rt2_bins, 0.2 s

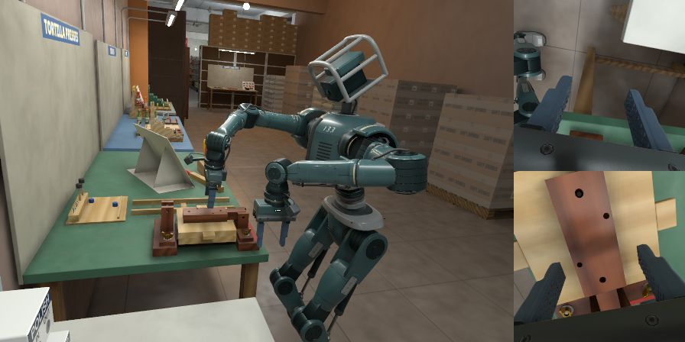R 527 26 955, 6 -15 -99, -4 -99 15, 76. L 397 316 936, 1 -1 -100, 100 -4 1, 56. Base. Camera 707 1087 1387, -30 -91 -29, -96 28 8

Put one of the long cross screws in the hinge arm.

0 128 128 128 128 128 128 80 128 128 128 128 128 128 126 125 123 132
